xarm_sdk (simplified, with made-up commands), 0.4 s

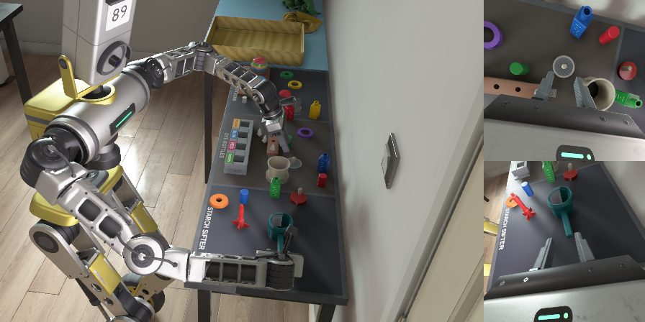R 557 -43 71, -18 77 -61, 97 23 -1, 40. L 449 419 79, 42 8 -90, 20 -98 0, 40. Base. Camera 706 -866 1022, -24 75 -62, 94 34 5
right.set_servo_cartesian([557.0, -43.4, 70.8, -179.5, -52.5, 102.9])
right.set_gripper_position(306)
left.set_servo_cartesian([449.2, 419.4, 79.4, 179.7, -25.3, 11.4])
left.set_gripper_position(308)
base.move(0.0, 0.0, 0.0)

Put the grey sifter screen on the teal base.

right.set_servo_cartesian([555.2, -35.6, 64.6, -180.1, -52.1, 104.4])
left.set_servo_cartesian([449.5, 418.8, 79.7, 179.8, -25.4, 11.3])
base.move(-0.1, 0.0, 0.0)
